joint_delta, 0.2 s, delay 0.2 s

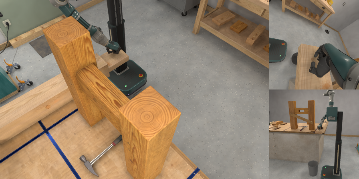R joints 10 100 -63 122 -59 16 106, 271 -305 1000, -2 -3 -100, 48 87 -4, 9, tips 18 30 107, 18 64 108, 7 43 74, -10 40 66, -22 39 60. Torso joints 904. Camera 1265 -947 2204, -44 37 -82, 66 75 -1

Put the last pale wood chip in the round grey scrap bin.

R493486501489489497504501t500499500i500500501m500500499r500500500l501500499
